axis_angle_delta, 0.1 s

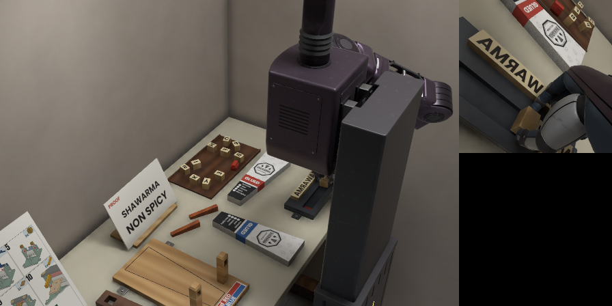R 130 -356 41, -14 1 -99, 99 0 -14, 14, tips 13 20 104, 13 56 105, 6 38 53, -8 34 48, -18 34 44. Base. Camera -364 965 1151, 43 -68 -59, -85 -53 -1

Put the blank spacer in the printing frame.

position: -0.1 -0.1 -0.4; rotation: 0.02 -1.00 0.00 4.8; gripper: 0.0; thumb: 0.1 1.3 -0.4; index: 0.2 -1.2 -0.4; middle: 0.0 0.0 0.0; ring: 0.0 0.0 0.0; little: 0.0 0.0 0.0
base: 0.0 0.0 0.0
